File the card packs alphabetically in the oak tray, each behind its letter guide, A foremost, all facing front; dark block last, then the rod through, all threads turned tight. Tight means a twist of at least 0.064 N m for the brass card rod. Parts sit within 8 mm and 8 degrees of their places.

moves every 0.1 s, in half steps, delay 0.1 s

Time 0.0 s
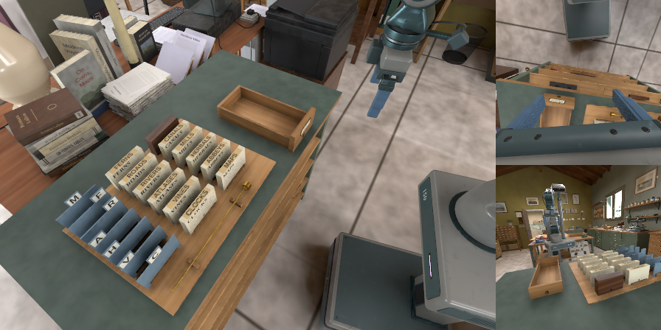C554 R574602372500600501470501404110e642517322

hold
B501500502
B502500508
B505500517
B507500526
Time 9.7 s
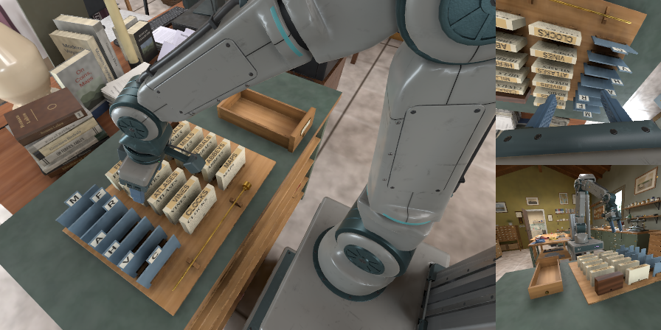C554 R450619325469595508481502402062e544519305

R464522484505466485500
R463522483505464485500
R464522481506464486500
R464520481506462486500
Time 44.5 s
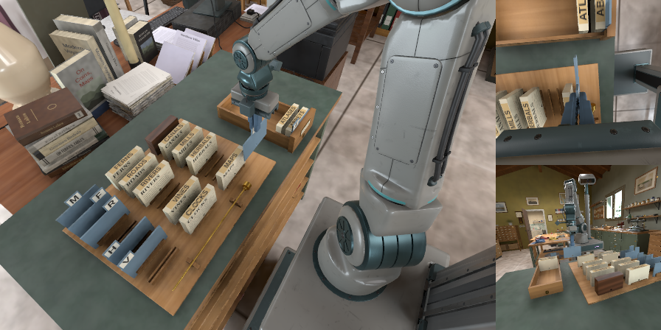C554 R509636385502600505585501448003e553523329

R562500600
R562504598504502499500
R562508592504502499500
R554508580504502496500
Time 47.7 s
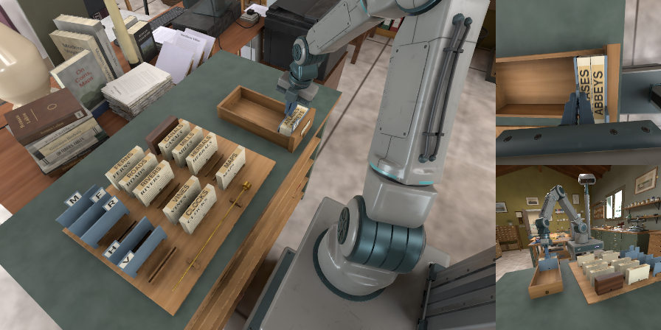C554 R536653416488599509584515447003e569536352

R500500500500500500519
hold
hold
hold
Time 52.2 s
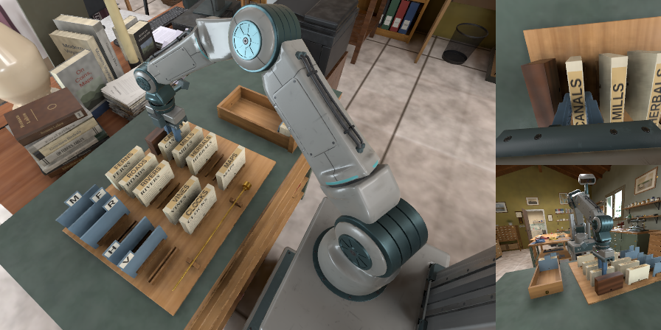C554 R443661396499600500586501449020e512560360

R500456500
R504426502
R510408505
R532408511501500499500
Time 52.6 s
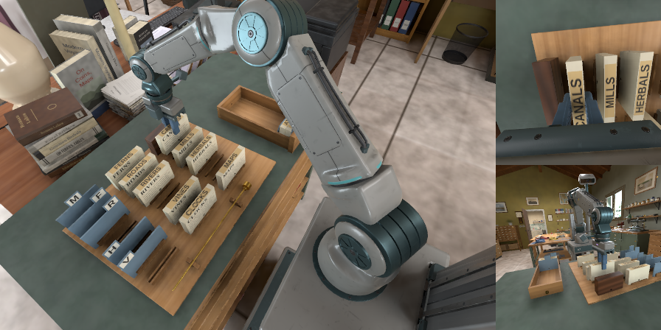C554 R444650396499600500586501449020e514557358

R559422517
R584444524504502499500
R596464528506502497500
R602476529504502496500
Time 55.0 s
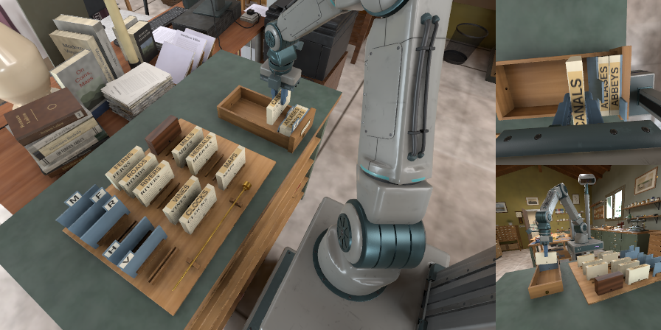C554 R527647422504600509584501447020e557536354

R496526493
R500530497497500503500
R503536503491500505500
R504544504488500508500
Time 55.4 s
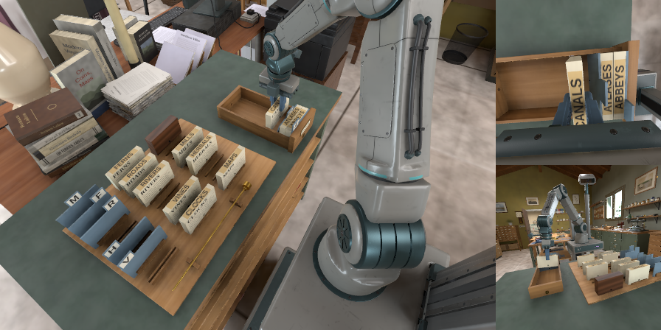C554 R527653421503600507584501446020e556538356

R507544502490500507500
R513530496
R516514491
R512504492
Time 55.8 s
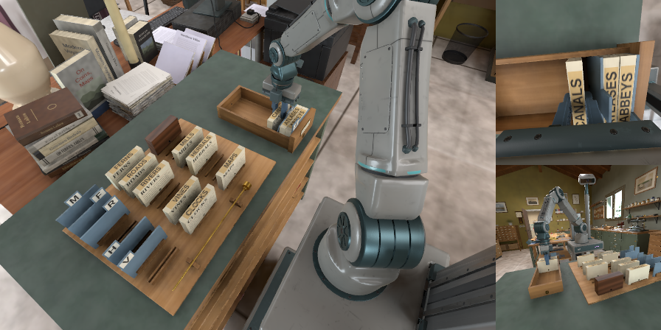C554 R529661421500600501584501446020e559543362

R507502496
R501504501
R497504503
hold
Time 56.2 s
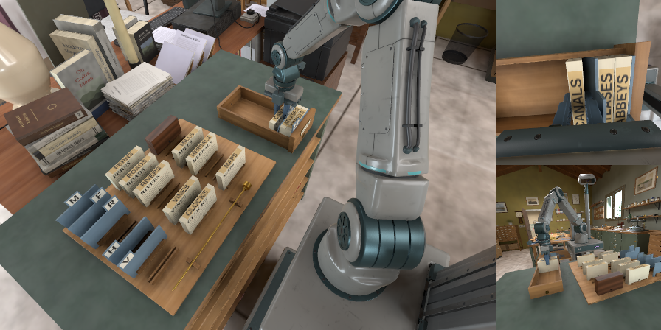C554 R530661420500600501584501446020e560543362

hold
R500500500
hold
R500502500500500500510
R500502500500500500505
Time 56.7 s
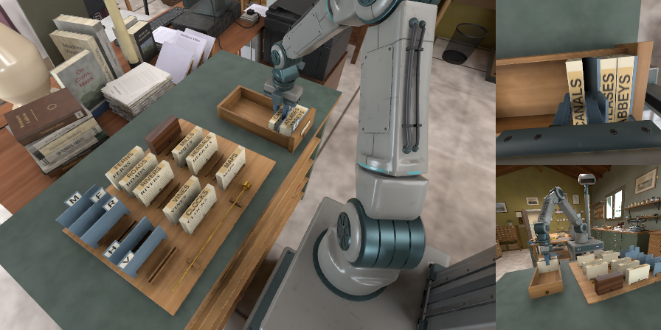C554 R529662421500600501584501446022e560543363

R499498499
R496478493
R491452487
R487424480
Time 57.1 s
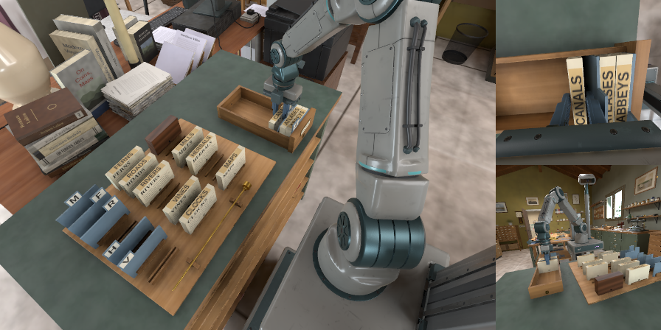C554 R529659420500600501584501446025e560543362

R480410469
R463426447
R444458424499498501519
R433486409
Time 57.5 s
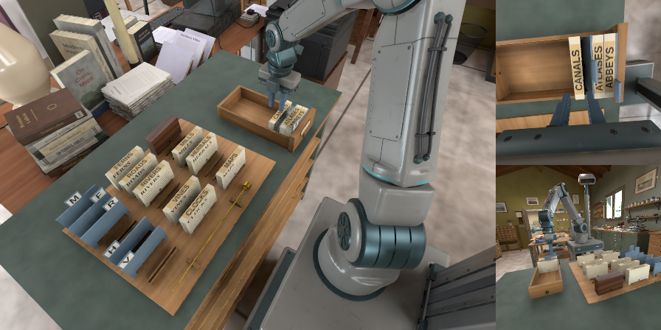C554 R523644411500600502585501447025e559534350

R432498405
R432502405
R432504405
R431504406
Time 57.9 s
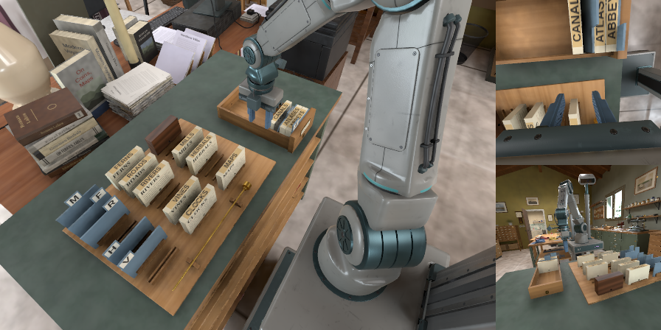C554 R509643392499600501585501447044e553528340

R432504405
R431502406
R431502406500498500500
R431504406
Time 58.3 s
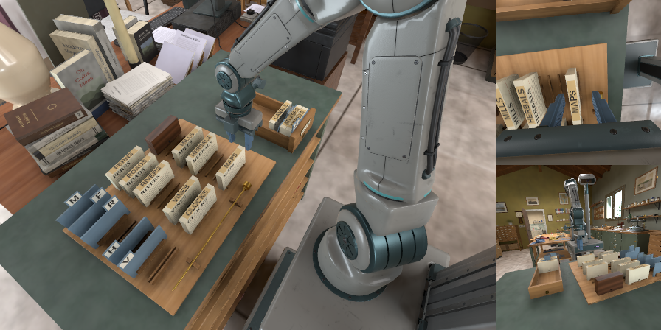C554 R495644372499600501585501447044e547525333

R433504406
R433502406
R433504406497498500500
R433504409
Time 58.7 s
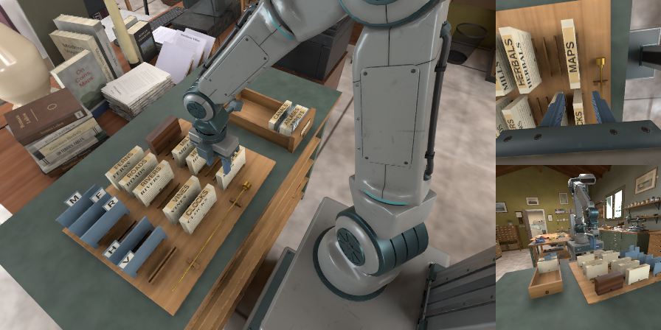C554 R482644352499600501585501448044e541524327

R437504417
R451502434e473506497
R467502455
R484500479
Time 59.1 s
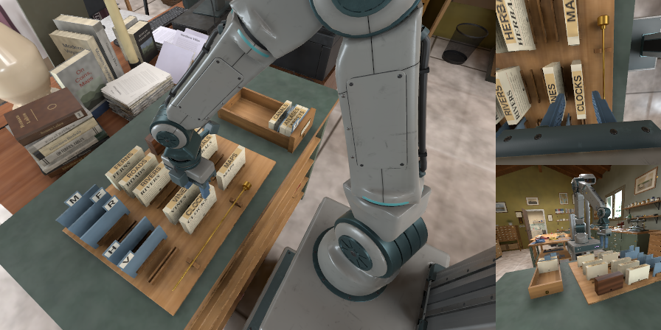C554 R470645336500600500586501449044e534525325

hold
hold
hold
hold
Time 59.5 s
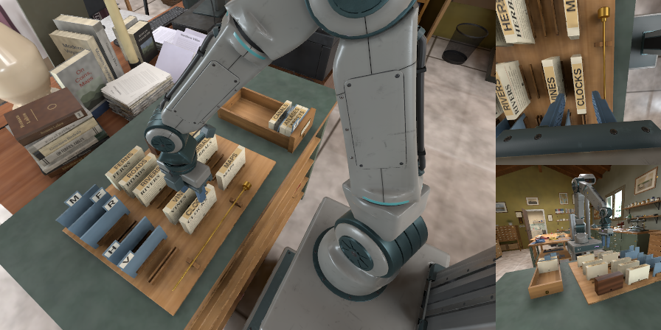C554 R469645334499600500586501449044e532526325

hold
R501520499
R501542499500498500500
R501558499
R500562500
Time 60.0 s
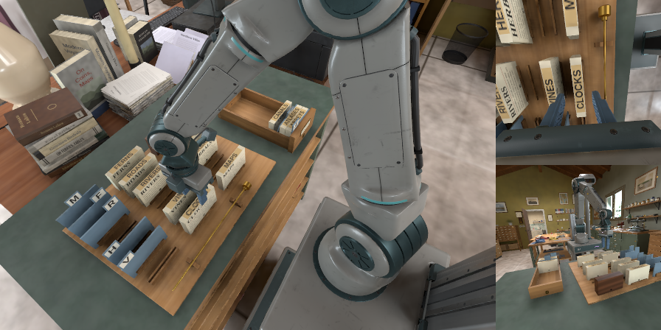C554 R469649334499600500586501449044e530527327

R501554499
R500542500
R500522500
hold
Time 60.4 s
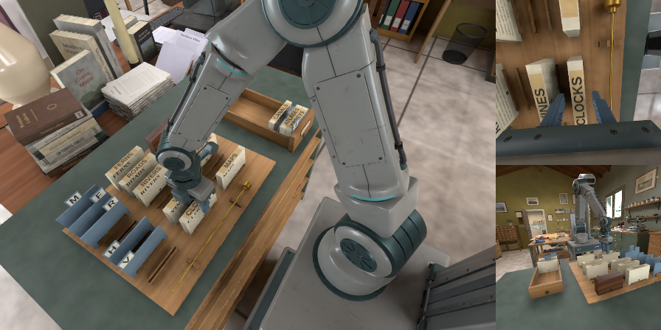C554 R469660334499600500586500449044e523532331

hold
R500500500500500500460
R500500500500500500460
R500500500500500500460
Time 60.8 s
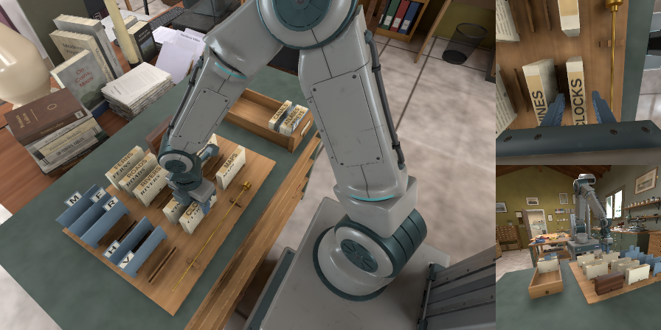C554 R469661334499600500586501449040e522532332

hold
R500496500
R500476500
R500450500
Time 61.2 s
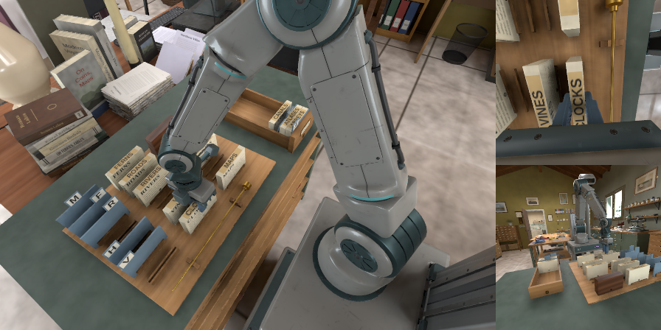C554 R469661334499600500586500449019e522532331

R500418500
R501400504
R510396520
R525408542
